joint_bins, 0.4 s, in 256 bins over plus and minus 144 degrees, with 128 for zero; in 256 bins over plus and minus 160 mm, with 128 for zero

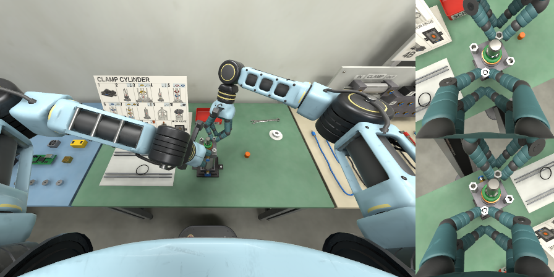R joints 85 20 -88 75 112 -94 -10, 447 -32 191, -42 19 -89, 42 91 0, 7, tips 19 -12 130, 19 12 130, -19 6 128, -19 -5 128. L joints 97 35 -103 138 -119 75 -7, 366 32 189, 40 -19 -90, -43 -90 0, 7, tips 18 12 130, 19 -11 130, -19 -5 129, -19 6 129. Torso joints 782. Base. Head 0 54. Camera 127 0 622, 58 0 -81, 0 -100 0

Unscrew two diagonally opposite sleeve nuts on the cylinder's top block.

127 136 129 138 128 136 145 40 128 114 132 128 147 136 128 143 134 128 113 134 129 137 126 130 129 117 106 40 128 142 132 128 109 135 128 113 134 128 143 134 128 128 128 128 128 128
